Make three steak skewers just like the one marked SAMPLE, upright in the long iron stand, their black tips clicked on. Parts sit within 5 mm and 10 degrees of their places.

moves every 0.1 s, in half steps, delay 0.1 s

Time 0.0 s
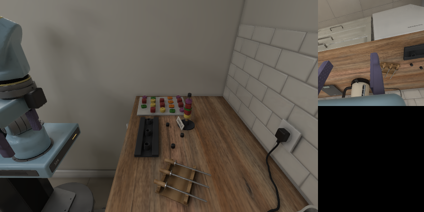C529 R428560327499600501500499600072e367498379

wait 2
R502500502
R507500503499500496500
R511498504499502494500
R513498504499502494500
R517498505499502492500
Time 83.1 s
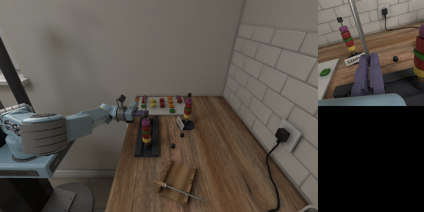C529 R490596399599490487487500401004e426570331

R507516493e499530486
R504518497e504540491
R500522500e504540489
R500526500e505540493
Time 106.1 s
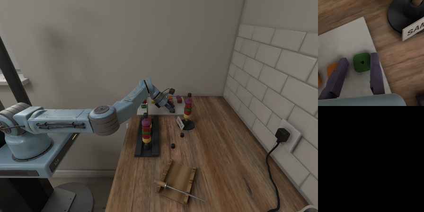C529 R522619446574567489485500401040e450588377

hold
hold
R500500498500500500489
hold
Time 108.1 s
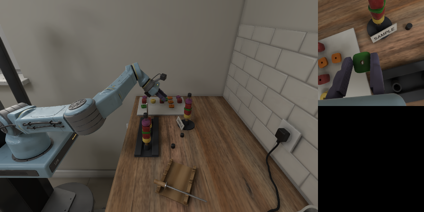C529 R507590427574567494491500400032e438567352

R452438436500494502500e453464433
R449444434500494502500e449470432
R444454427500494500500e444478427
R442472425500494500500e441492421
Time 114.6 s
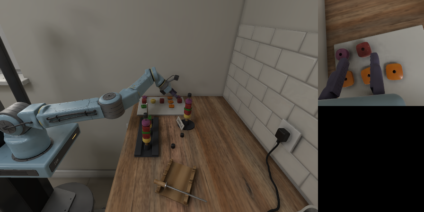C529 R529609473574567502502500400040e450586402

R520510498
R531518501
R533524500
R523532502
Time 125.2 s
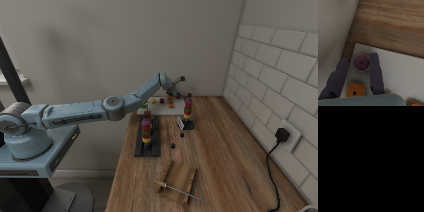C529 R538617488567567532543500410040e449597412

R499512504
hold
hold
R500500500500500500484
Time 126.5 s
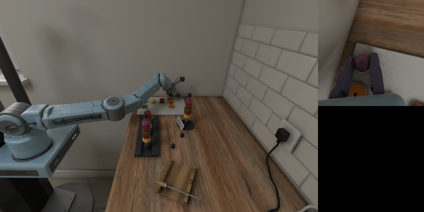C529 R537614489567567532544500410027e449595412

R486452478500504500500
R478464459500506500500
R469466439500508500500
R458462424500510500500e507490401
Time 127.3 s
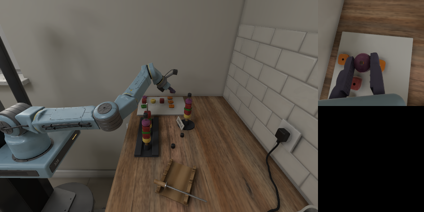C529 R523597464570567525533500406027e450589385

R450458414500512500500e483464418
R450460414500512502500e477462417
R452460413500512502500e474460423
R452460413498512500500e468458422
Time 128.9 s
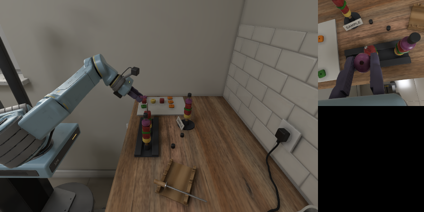C529 R482576396574567501501500400027e415565322

hold
hold
R512500500
R524502500
R535504500
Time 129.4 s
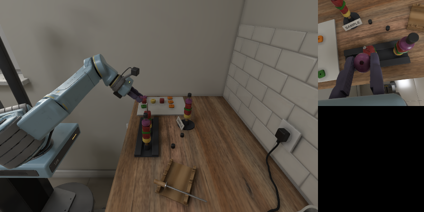C529 R484576396574567501501500400027e417565322

R536506500e521520513
R525510502e518522509
R510516500e509516503
R502522500e504516497
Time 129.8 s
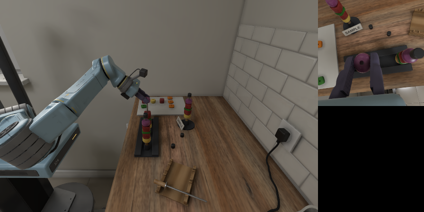C529 R491578396574567501501501400027e420569324

R500528500e506524497
R500538500
R500544500
R500538500
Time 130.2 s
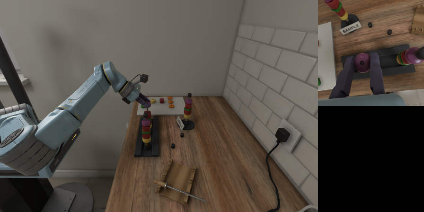C529 R491585396575567501501500400027e421575323

R500524500e504518499
Re502512498
R500504500
hold
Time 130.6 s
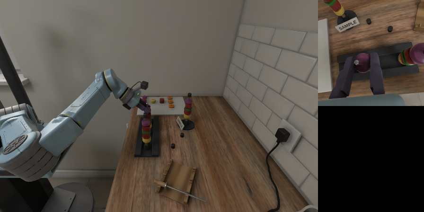C529 R491589396575567501501501400027e421577322

hold
R502502500498500500514
hold
hold
hold
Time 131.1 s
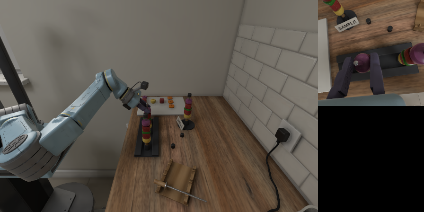C529 R491589396574567501501500400040e421577323

hold
hold
R494498499
R481494495
R466486492e481484485
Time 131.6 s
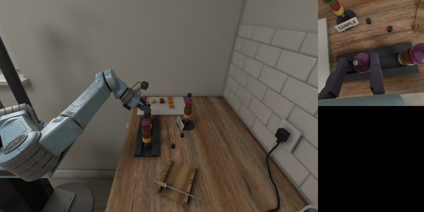C529 R490589396574567501501500400041e420576322

R452476494e474472482
R459470495501496504486e473468485
R481470493501492506500e482482491
R510468488500486510500e497502496
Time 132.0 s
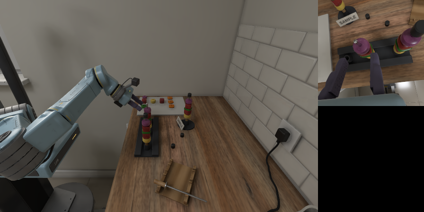C529 R481584394573568503503500400039e415571319

R536462483499478514500e509510504
R551464481497472519500e518516511
R557472478497470519500e526516520
R559482477495468519500e531514527
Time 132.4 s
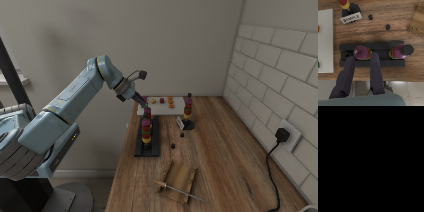C529 R489576391564576514521500402027e418574321

R559492475493468519500e534512532
R561504475491468520500e535510536
R560518473491468518500e536508540
R557540476491470516500e535520538
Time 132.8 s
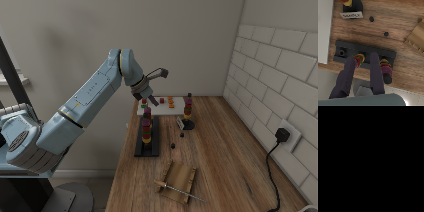C529 R502575385547585523544500410027e426576329

R555564476491472516500e537536538
R547586479490474514500e532550531
R538600483492480510500e524558520
R530600484491484508500e519560517
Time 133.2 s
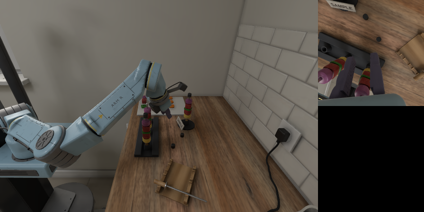C529 R513591380532591526562501421027e433586335

R526594487493486505500e517560517
R521576492495490505500e513546516
R513550494496494503500
R508524497498496500500
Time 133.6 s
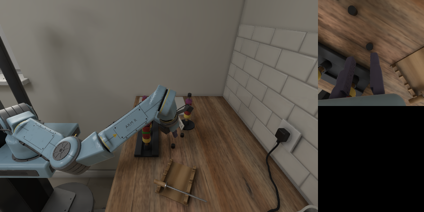C529 R519609377525594524569500427027e436596339

R502510498
R500502500
hold
hold
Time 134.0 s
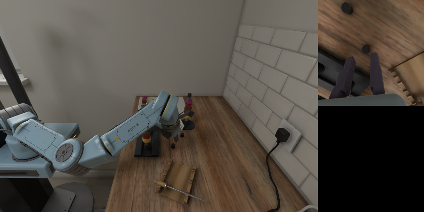C529 R519611377525594524570500428027e436596339

R502512502
R505526505
R505542507
R503552508e500538502
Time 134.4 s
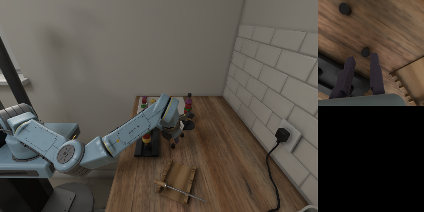C529 R520616378525594524570500428027e436600339

R499544506e500538502
R495528507
R496512503
hold
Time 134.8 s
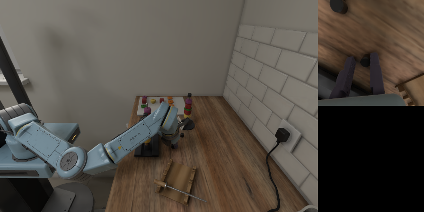C529 R520623379525594524570500428027e436606339

hold
R500500500500500502472
hold
hold
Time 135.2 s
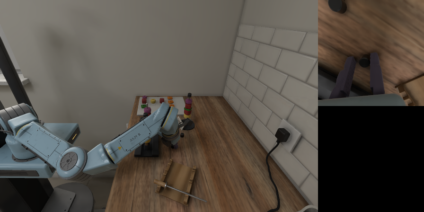C529 R520623379524594524569501428020e436605339

hold
hold
hold
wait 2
R500486500
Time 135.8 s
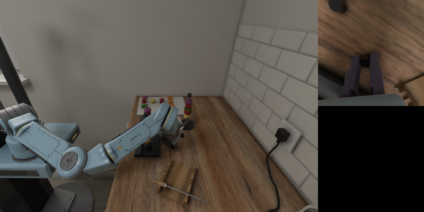C529 R520623379524594524569501428017e436605339

R500470500
R496450503
R492434503500504500500e502456500
R481420507500512500500e495450495
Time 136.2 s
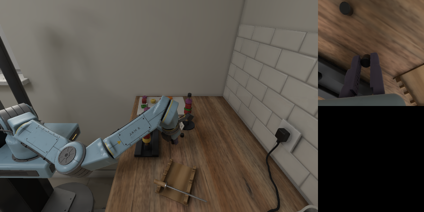C529 R519613380525594524569501427017e436598339

R468416516500518500500e489436486
R459410520500524500500e482424481
R457404520500526500500e479418485
R455406520500526500500e478414492
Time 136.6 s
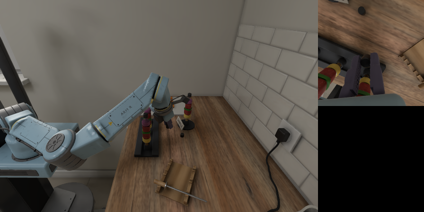C529 R511593383529594519555500417017e433582336

R451408523500526500500e475412494
R446420526500530500500e468414494
R440440529500534500500e464420492
R436464530500536500500e462430491
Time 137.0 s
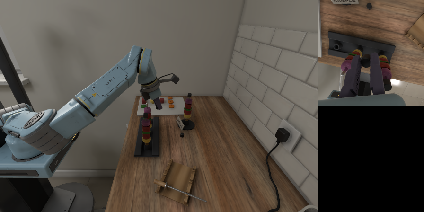C529 R499577389532594512535500406017e426563334

R434484530500538500500e462440491
R436502530500536502500e464448492
R444510526500532502500e469454495
R458510518502524500500e477466498
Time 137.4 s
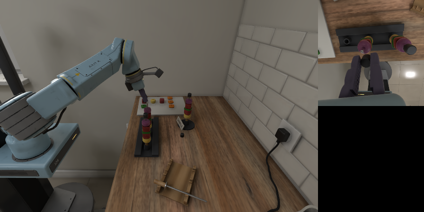C529 R485576395534594503508500400017e418551333

R472506513502516500500e486478501
R487504506
hold
hold
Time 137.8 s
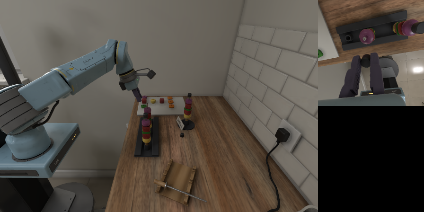C529 R482577397534594501501501400017e416549333

hold
hold
hold
R500498500
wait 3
R514502499
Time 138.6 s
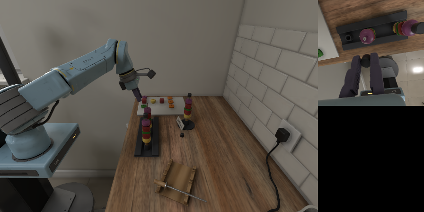C529 R482577397534594501501501400017e416548333

R528504499
R536506500
R536506500e523518514
R526512499e520520509
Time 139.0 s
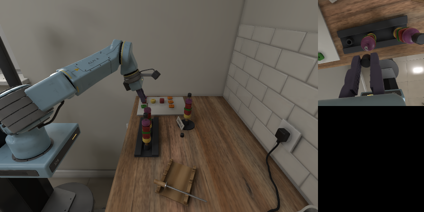C529 R488577397534594501501501400017e420551336

R510516500e510514500
R502514500e504510497
R500514500e502508498
R500514500e501508496
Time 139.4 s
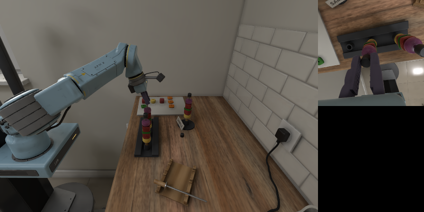C529 R490580397534594501502500400017e422554335

R500512500e504508497
R500508500
hold
hold
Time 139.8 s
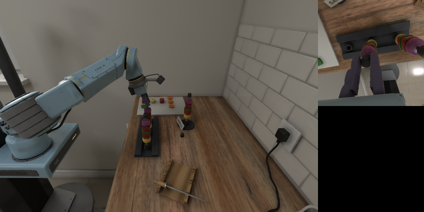C529 R490582397534594501502501400017e422554335

R502502500
R502496500
R500492500
R498488500
hold
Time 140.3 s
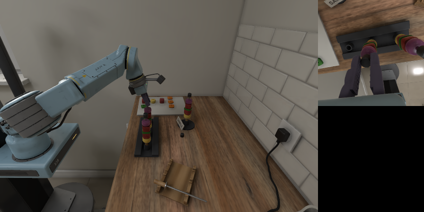C529 R490581397534594501502501400017e421553336

hold
hold
R500502500
R500504500
R500506500
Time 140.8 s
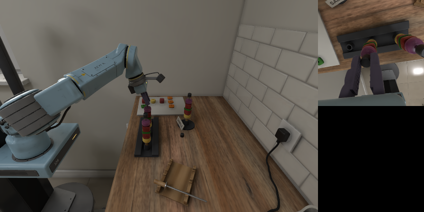C529 R490581397534594501502501400017e421553335

R500506498498500500511
R500504498
R500502500500500500500
hold
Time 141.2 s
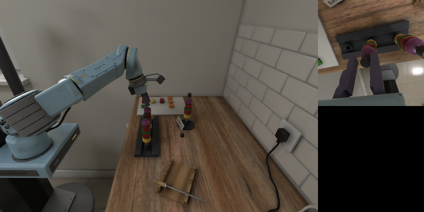C529 R490582397534594500501500400028e421553335

R498500500
R489494496
R481486493e486492488
R476478492500502500497e484486491
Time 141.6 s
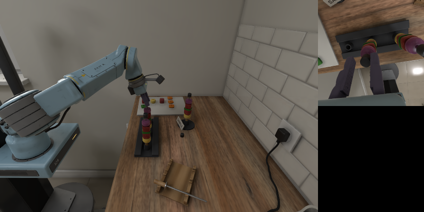C529 R488581396534594501502500400028e420552334

R478476490500502502497
R495488485501504504500
R520506476499506506500
R547524465499510508500e519522507
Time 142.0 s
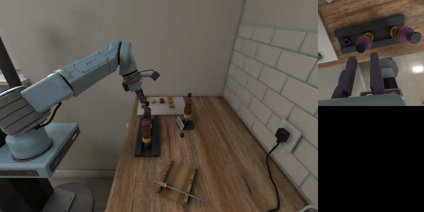C529 R486577393532595500499500400025e418550334

R561534454500512510500e528534509
R569550441500514512500e532540510
R578568425497518515500e535548512
R578588401493520516494e532554507
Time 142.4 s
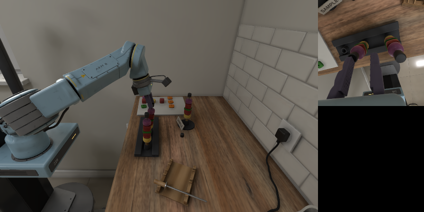C529 R497579387526597503492505400035e424555337

R508506499500500500500e498498498 B500500500
R487502521493496497485e494488499
hold
hold
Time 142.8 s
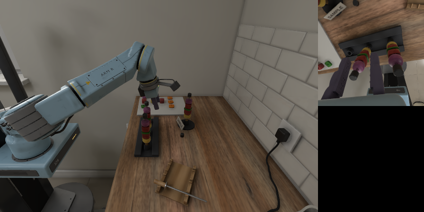C529 R500579385524597509491511401036e424557336

hold
hold
R499492506496496499493
R496484513493492497500
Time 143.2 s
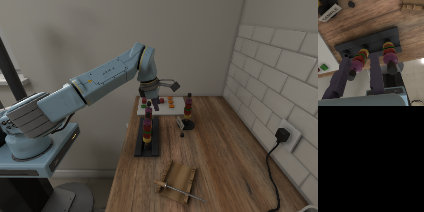C529 R500579384524597505490508401036e424555337

R492478524491490494500
R487478529490490492500
R474486535492490489500
R464496537494492489500e488492492
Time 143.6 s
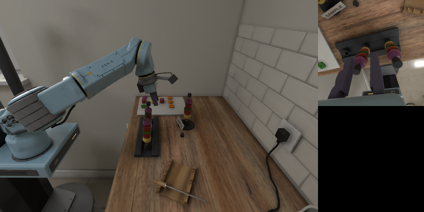C529 R498575390529596501498501400029e423551339

R466502528494496491500e490496492
R479504520497498494500
R490502510
R496500503
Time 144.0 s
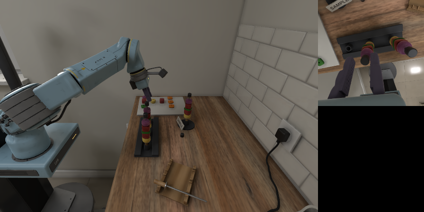C529 R491575396534594498501498400029e421550338

hold
hold
R496508499502500500500
R489516498504500501500
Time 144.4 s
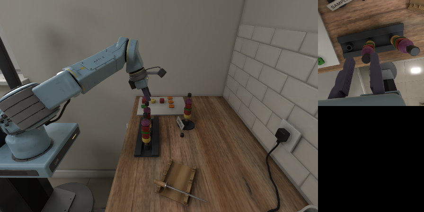C529 R491576396534594499501499400029e421550337

R490524500
R492528503
R497524507e507516495
R499514506
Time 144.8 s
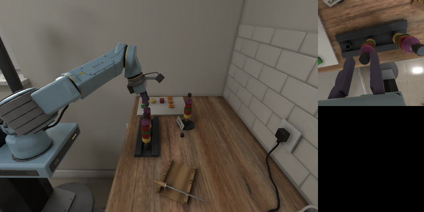C529 R489581396534594500501500400029e421553335

hold
hold
R500500500500500500471
hold
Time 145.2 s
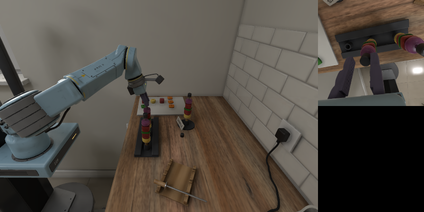C529 R489582397534594500501500400029e421553335

hold
hold
hold
hold
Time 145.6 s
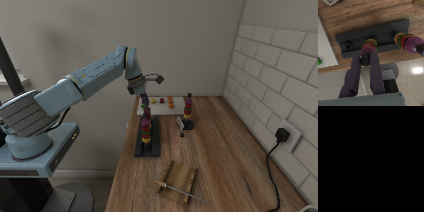C529 R489582397534594500501500400017e421553335

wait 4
R500502498
hold
hold
hold
R500506500
R500510500
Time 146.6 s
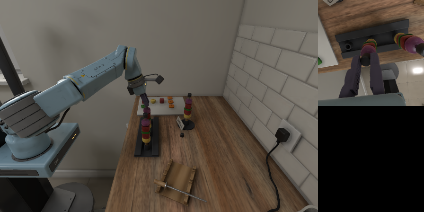C529 R489582397534594501501500400017e421553335

hold
hold
R502506500
R502500500
R502496500
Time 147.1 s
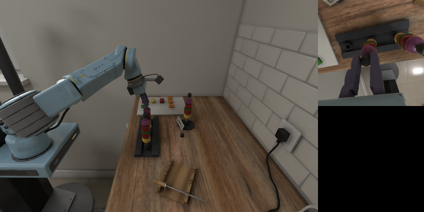C529 R489582397534594501501500400017e421553335

R500492498500500500500
R498492500
hold
R500498500
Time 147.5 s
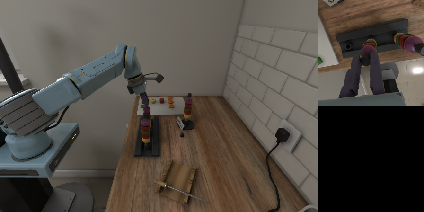C529 R489581397534594501501500400017e421552335

hold
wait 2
R500504500
R500510500500500500511
R500508500
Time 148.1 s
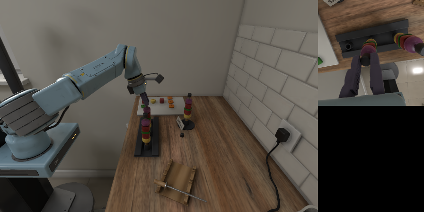C529 R489582397534594501501500400017e421553335

hold
hold
R498500498
R491494495e495500495
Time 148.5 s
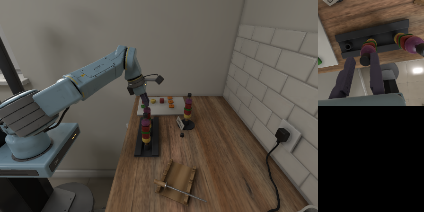C529 R489582397534594501501500400028e421553335

R482484493e488494490
R476472490e480480491
R478464488500502502497e477472494
R491470473501504504500e481480493
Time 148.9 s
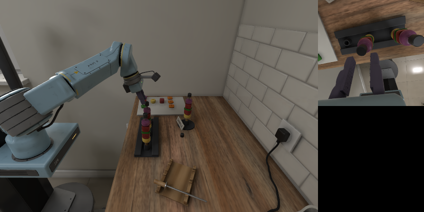C529 R484576395534594500501500400028e417549333

R510484455499508506500e488492492
R527494432500512510500e495500493
R536500416500514512500e497506492
R542504405500514512500e503512495
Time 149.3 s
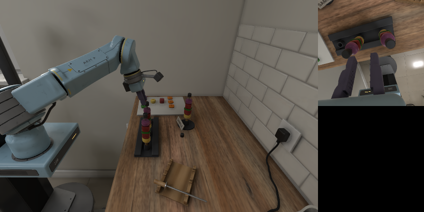C529 R489574381527596498493500400025e415549331

R544508405500514514500e508514499
R542518407502516514500e514518501
R542530407502516512500e519526503
R541546411500514512500e523536502
